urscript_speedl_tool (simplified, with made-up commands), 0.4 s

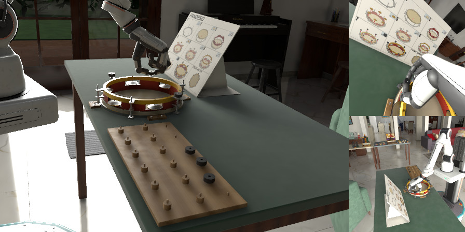R -65 371 1298, 0 100 0, 99 0 15, 6, tips 24 46 154, 25 84 156, 9 62 98, -14 57 88, -30 57 78. Base. Camera 426, 2 38 92, 100 -6 0

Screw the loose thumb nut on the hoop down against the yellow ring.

speedl(in_tool([0.000, -0.008, 0.002, -0.01, 0.00, 1.93]), a=5)
rq_move(255)
set_thumb([0.000, 0.000, 0.000])
set_index([0.000, 0.000, 0.000])
set_middle([0.000, 0.000, -0.011])
set_ring([-0.001, 0.003, -0.011])
set_little([-0.002, 0.003, -0.008])
set_base([0.000, 0.000, 0.000])
